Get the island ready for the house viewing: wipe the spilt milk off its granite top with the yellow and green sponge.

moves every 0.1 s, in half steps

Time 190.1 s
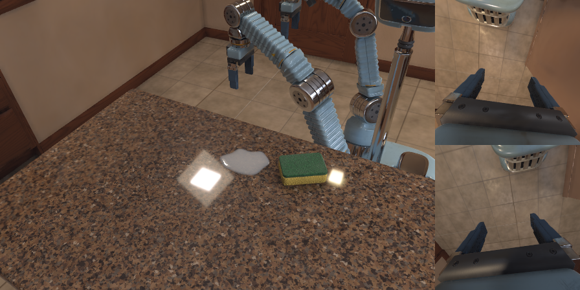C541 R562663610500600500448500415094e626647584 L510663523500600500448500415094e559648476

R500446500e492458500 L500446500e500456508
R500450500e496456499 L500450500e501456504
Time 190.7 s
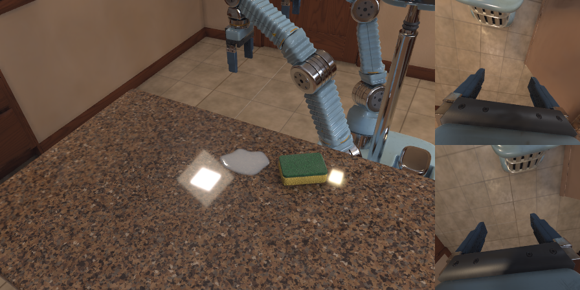C541 R562648610500600500448500415094e625633584 L509648523500600500448500415094e559633477

R502454500e500456500 L502454500e498456498
R502458500e502456500 L502456500e495458497
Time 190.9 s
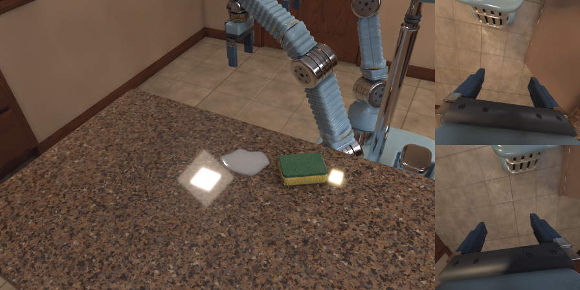C541 R562643610500600500448500415094e625628584 L509643523500600500448500415094e559628477

R502464498e506456501 L500462498e498458492
R502476498e506466501 L502476500e501468494
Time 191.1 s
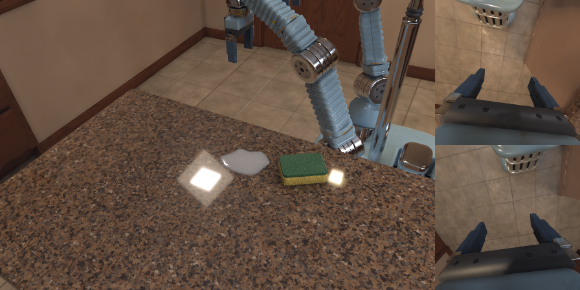C541 R562640610500600500448500415094e626623584 L509640523500600500448500415094e558624477

R502488500 L502490500
hold
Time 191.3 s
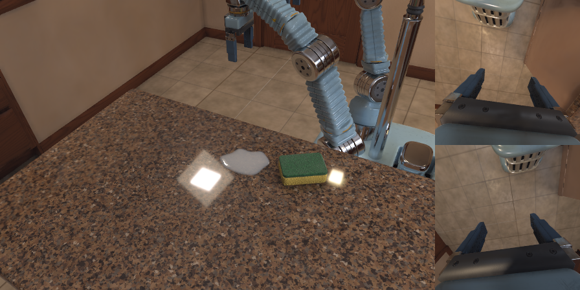C541 R562640610500600500448500415094e626621584 L509640523500600500448500415094e559622476

hold
hold
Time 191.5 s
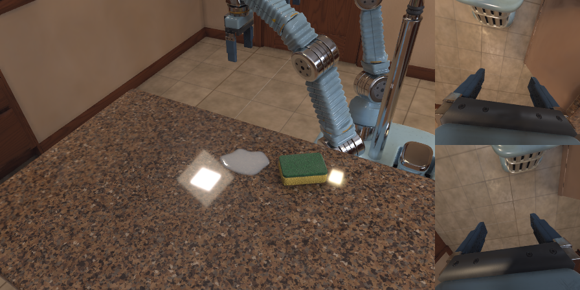C541 R562639610500600500448500415094e626621584 L509640523500600500448500415094e559622476

hold
L488490484501490504500
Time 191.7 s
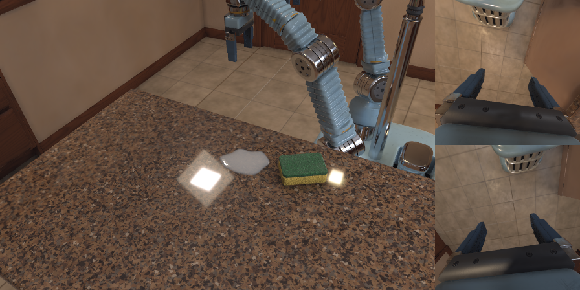C541 R562639610500600500448500415094e626621584 L509640523500600500448500415094e559622476

L474484467503478505500
L458478446506464507500
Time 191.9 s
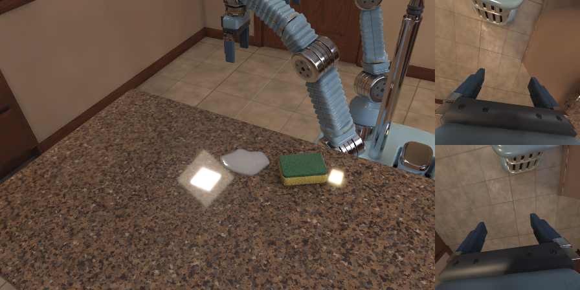C541 R562639610500600500448500415094e626621584 L507638520498600501454500411094e558622475

L444472430508454510500
L440470419508448510500
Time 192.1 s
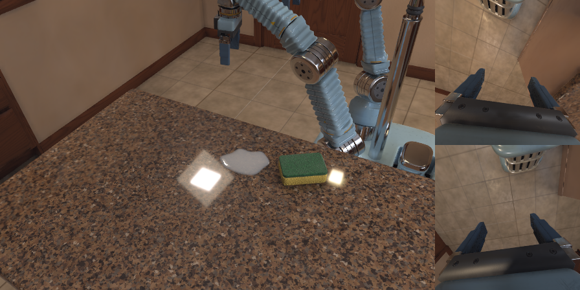C541 R562639610500600500448500415094e626621584 L501636513495600503470501405094e558623473

L441470414510444510500
L446472409511442512500
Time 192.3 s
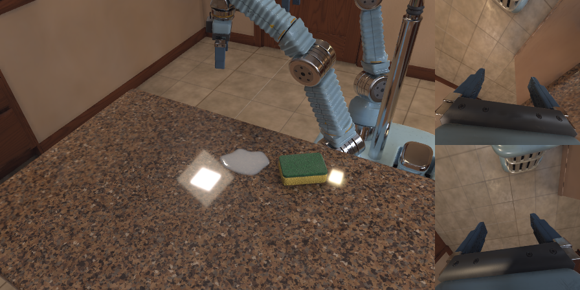C541 R562639610500600500448500415094e626621584 L493632502489599506495506400094e556623472

L453476404513444512500
L462478398513444512500
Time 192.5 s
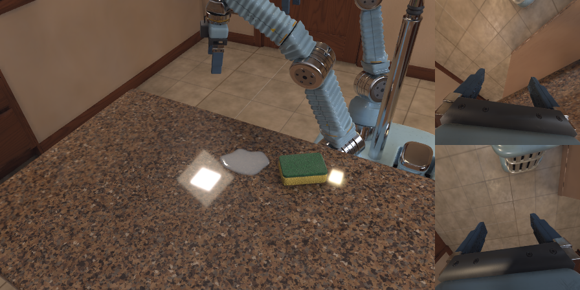C541 R562639610500600500448500415094e626621584 L489631494485599507510509401094e556624469

L466480397515442511500
L470482396515442511500
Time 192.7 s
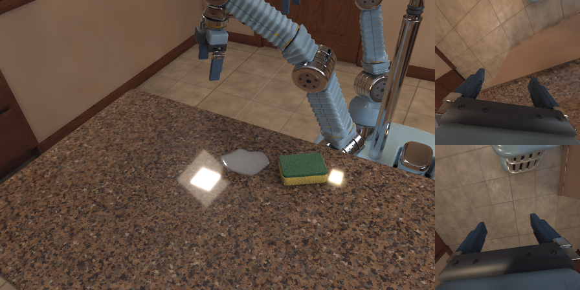C541 R562639610500600500448500415094e626621584 L485629483480597509531515406094e556624465

L474484395515444511500
L480486396517444511500
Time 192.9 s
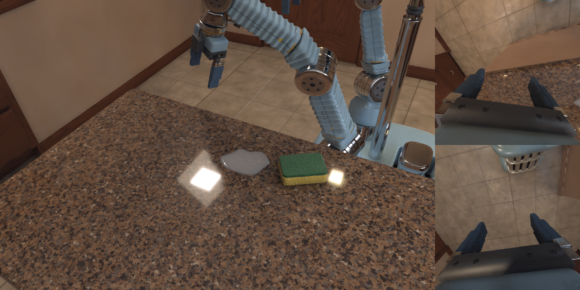C541 R562639610500600500448500415094e626621584 L481627469473596510553524418094e557624462

L484486395519444510500
L488488398519448510500
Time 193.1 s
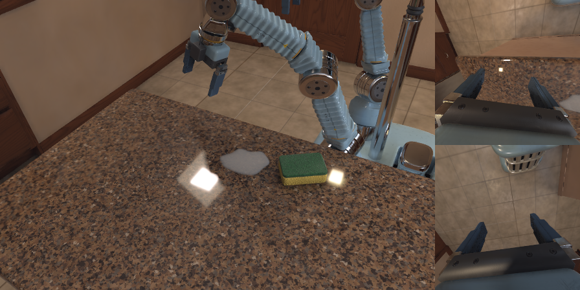C541 R562639610500600500448500415094e626621584 L480627460469594511564529429094e558624458

L494492407516454509500
L498494425514462507500
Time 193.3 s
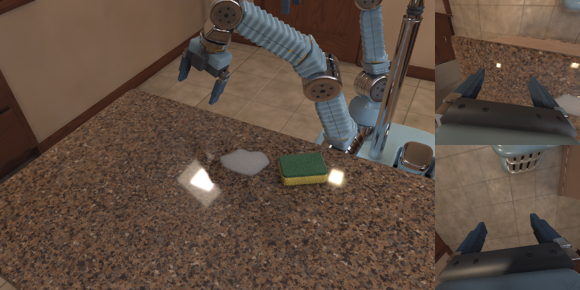C541 R562639610500600500448500415094e626621584 L479626450464593511574536443094e559625455

L501494438511470506500
L507494435511468506500
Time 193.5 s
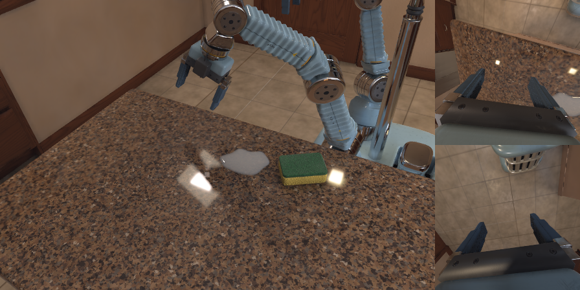C541 R562639610500600500448500415094e626621584 L479626442460591510581540457094e559625453

L512496424516460507500
L522494409521452510500
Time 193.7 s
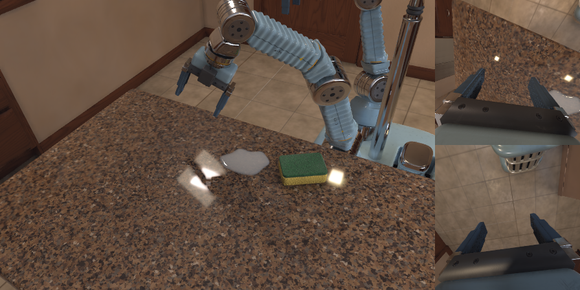C541 R562639610500600500448500415094e626621584 L480626433456589510585545473094e562625451

L532494401525448511500
L544494399527446513500
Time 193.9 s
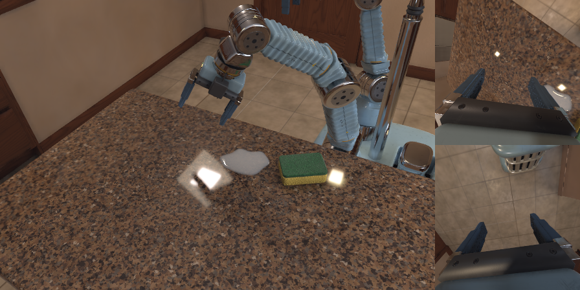C541 R562639610500600500448500415094e626621584 L483626425452587509587549489094e566625447

L551496405527446513500
L558494410527448513500
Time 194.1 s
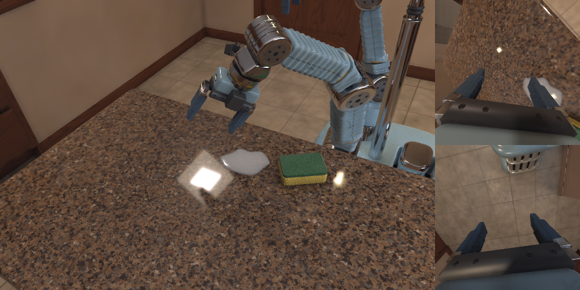C541 R562639610500600500448500415094e626621584 L489626412445583508583553517094e573625443

L564494415529448512500
L573494419532448514500
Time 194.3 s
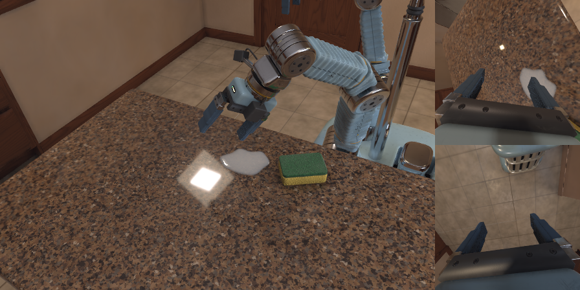C541 R562639610500600500448500415094e626621584 L494625406441581506577554533094e580625440

L583494427534446513500e587508477
L590494442534446515500
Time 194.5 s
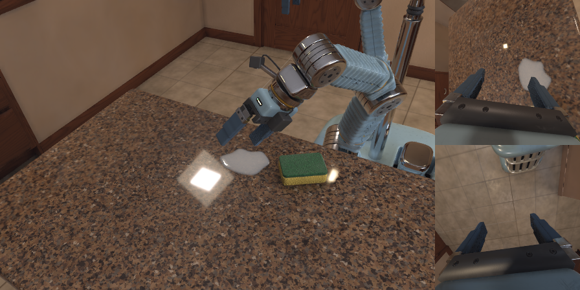C541 R562639610500600500448500415094e626621584 L505625396435576503563551559094e589626438

L596496453536448517500
L605494463538448516500
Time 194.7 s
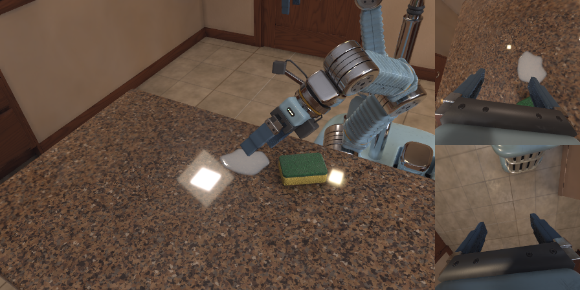C541 R562639610500600500448500415094e626621584 L515625391430571500546545577094e601627438

L605494475538450516500
L606496490541450518500
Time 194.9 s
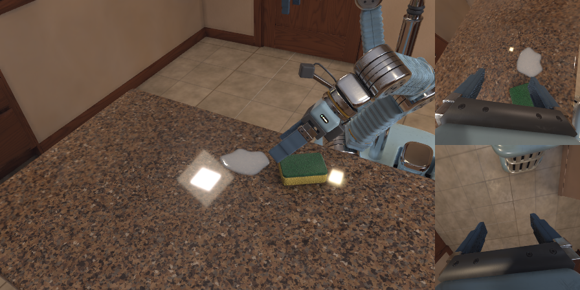C541 R562639610500600500448500415094e626621584 L524625389427568498532538587094e611628441

L607496502543450521500
L600496518541454522500
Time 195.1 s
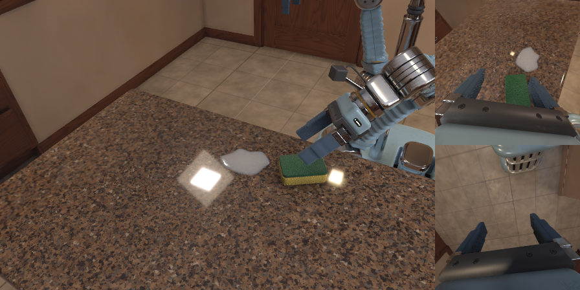C541 R562639610500600500448500415094e626621584 L537625390421561493508522597094e621629447

L594496527541456520500
L571496526532468516500
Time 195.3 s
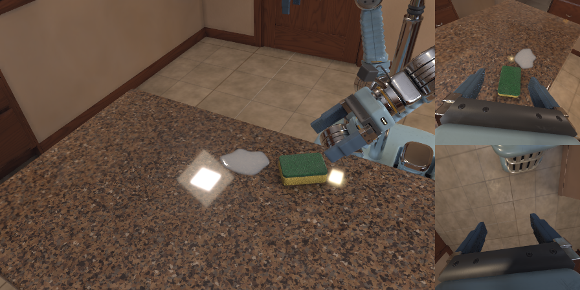C541 R562639610500600500448500415094e626621584 L547625393418557488491508599094e630631456

L548496516523478511500
L524498507511488506500
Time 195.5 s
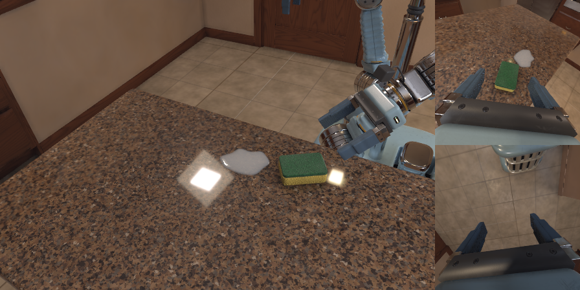C541 R562639610500600500448500415094e626621584 L551624394417554487484500599094e634632461

L509498502
hold
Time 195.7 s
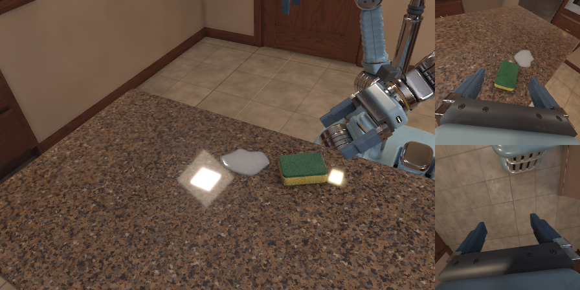C541 R562639610500600500448500415094e626621584 L551625394417554486484500599094e634632462

hold
hold
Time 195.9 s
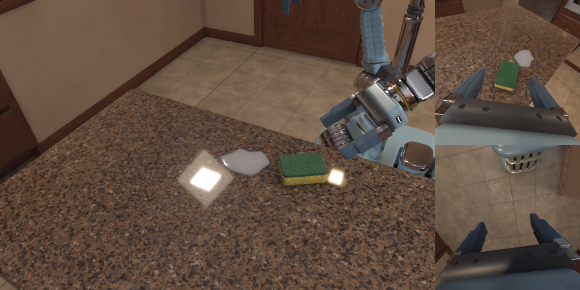C541 R562639610500600500448500415094e626621584 L551625394417554486484500599094e634632462

hold
L500496500
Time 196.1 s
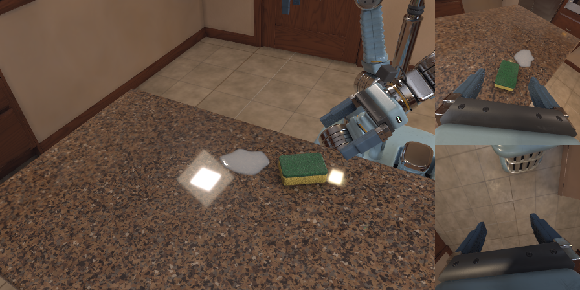C541 R562639610500600500448500415094e626621584 L551625394417554486484500599094e634632462

L502496500
L502496500
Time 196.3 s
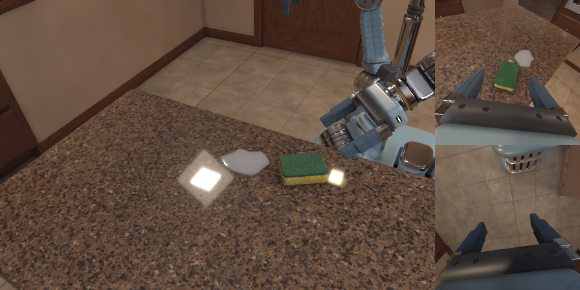C541 R562639610500600500448500415094e626621584 L551624394417554486484500599094e634632462

hold
hold
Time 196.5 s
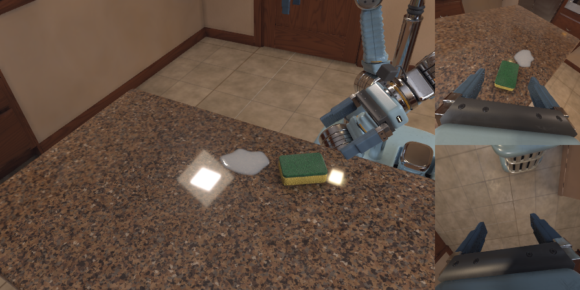C541 R562639610500600500448500415094e626621584 L551624394417554486484500599094e634632462

L487512499502502500500e502504491
L473526500e504506489
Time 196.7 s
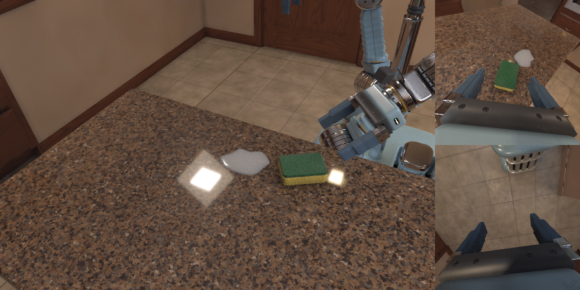C541 R562639610500600500448500415094e626621584 L549626394417555488485500599094e634633461

L459538499500502500500
L453544500500502500497
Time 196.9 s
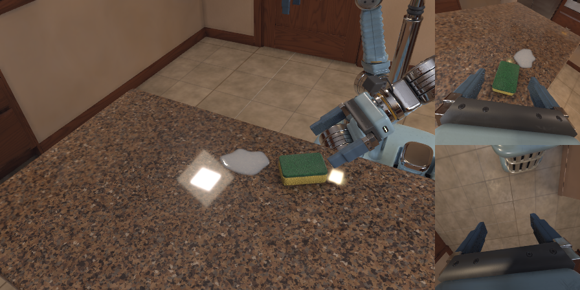C541 R562639610500600500448500415094e626621584 L545631394417555488485500599094e634633460

L455544499500502500500
L463538498500502500492
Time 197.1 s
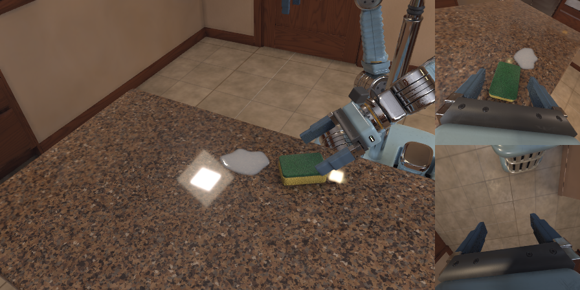C541 R562639610500600500448500415094e626621584 L541635394417555489486500599091e634633460

L473532498
L477528499500500500493
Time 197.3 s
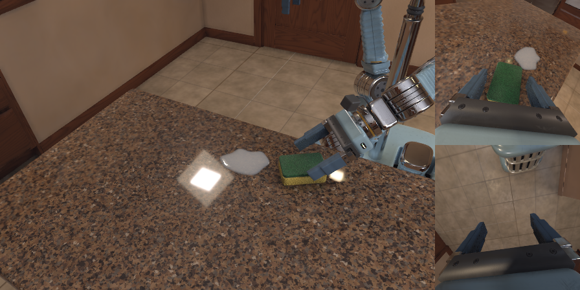C541 R562639610500600500448500415094e626621584 L537639394417555489487499599078e633633459

L481524498
L483520497
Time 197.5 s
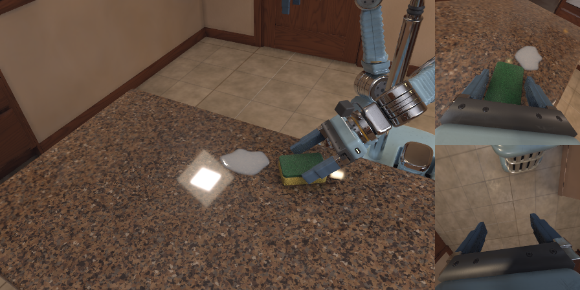C541 R562639610500600500448500415094e626621584 L535641393417555489487499599077e633633458

L491510498
L498502500
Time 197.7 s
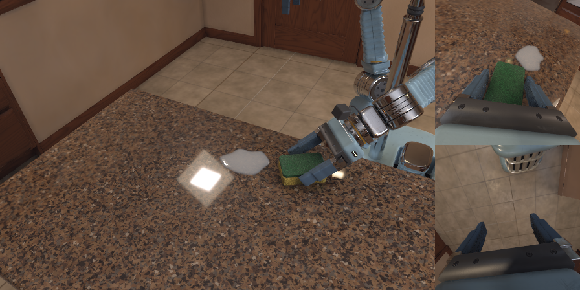C541 R562639610500600500448500415094e626621584 L534643393417555489487499599077e633633458

hold
L500498500500500500476
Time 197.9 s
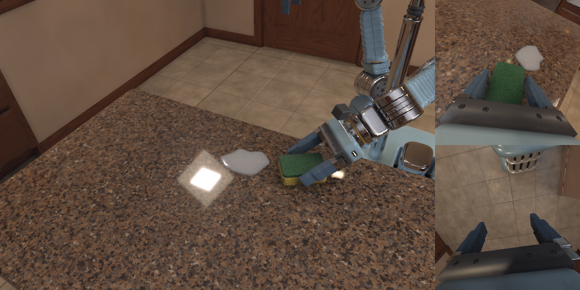C541 R562639610500600500448500415094e626621584 L534643393417555489486500599077e633633458

hold
hold
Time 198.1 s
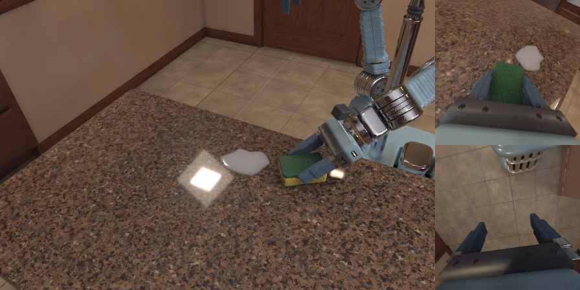C541 R562639610500600500448500415094e626621584 L534643393417555489487499599056e633633458

hold
L502498500
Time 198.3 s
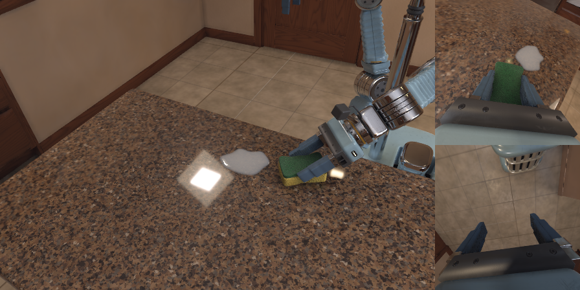C541 R562639610500600500448500415094e626621584 L534643393417555489487499599054e633633458

hold
hold
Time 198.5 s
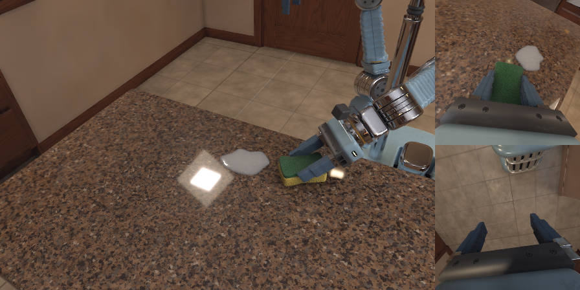C541 R562639610500600500448500415094e626621584 L534643393417555489487499599054e633633458

hold
L496482499
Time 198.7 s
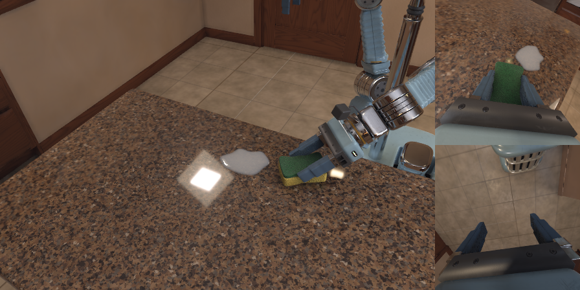C541 R562639610500600500448500415094e626621584 L534643393417555489487499599054e633633458

L489464498
L477450497500498500500
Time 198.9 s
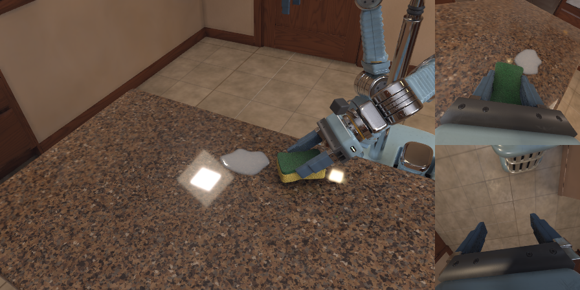C541 R562639610500600500448500415094e626621584 L532638393417555489486499599054e631631457

L466448493
L445464489500498502500
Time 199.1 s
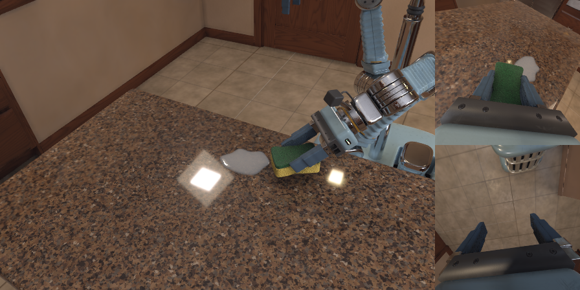C541 R562639610500600500448500415094e626621584 L528633392417555488486499599054e626629456

L424482488500496502500
L407496485498496500500e437482475
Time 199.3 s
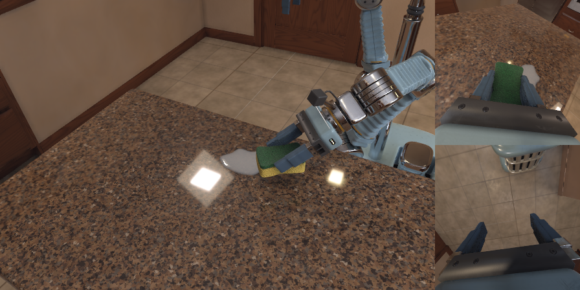C541 R562639610500600500448500415094e626621584 L521633391417555488485499599054e620627454

L404502482498496500500e435484473
L413508484500496502500
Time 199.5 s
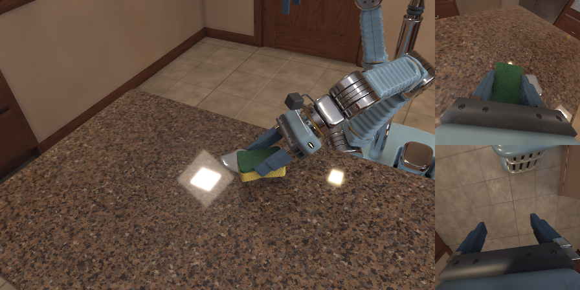C541 R562639610500600500448500415094e626621584 L511633389418555486483500599054e613625451

L426514487500496502500
L447516489498496502500
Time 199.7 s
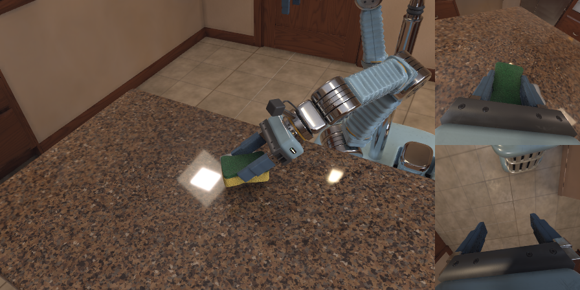C541 R562639610500600500448500415094e626621584 L502635388418555485482499598054e607624449

L464514493
L483506497500498500500
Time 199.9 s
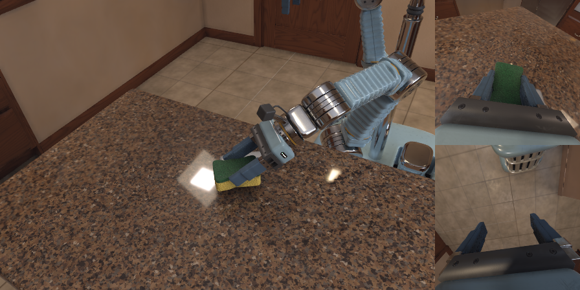C541 R562639610500600500448500415094e626621584 L497637387418555484481500598054e604623448

hold
hold
